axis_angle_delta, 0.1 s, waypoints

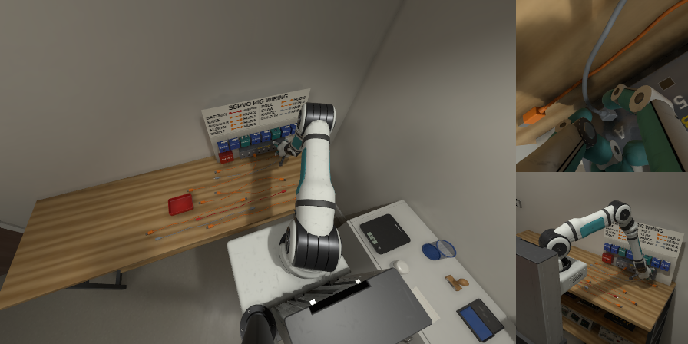R 712 -240 52, 65 0 -76, 76 0 65, 38, tips 0 28 100, 17 -6 147, 16 22 108, -15 20 107, -17 -7 147. Camera 11 162 950, 53 -18 -83, -33 -95 0

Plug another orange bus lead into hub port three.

position: -0.5 0.0 0.5; rotation: -0.06 -0.74 0.67 0.7; gripper: 3.9; thumb: 0.0 0.0 0.0; index: 0.0 0.0 0.0; middle: 0.0 0.0 0.0; ring: 0.0 0.0 0.0; little: 0.0 0.0 0.1
